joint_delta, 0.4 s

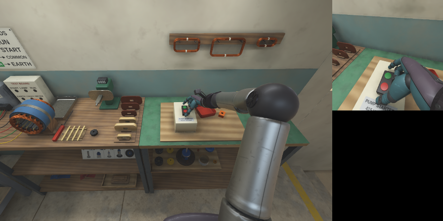R joints 17 46 15 84 -121 -31 131, 682 81 125, -4 59 -81, 100 7 0, 59, tips 15 -4 124, 16 97 126, 6 44 74, -10 40 66, -22 39 60. Torso joints 660. Camera 25 158 730, 72 4 -69, 6 -100 0

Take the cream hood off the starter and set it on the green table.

R513510519501493513493497t500503500i500497500m500500500r500500500l500500500 T499
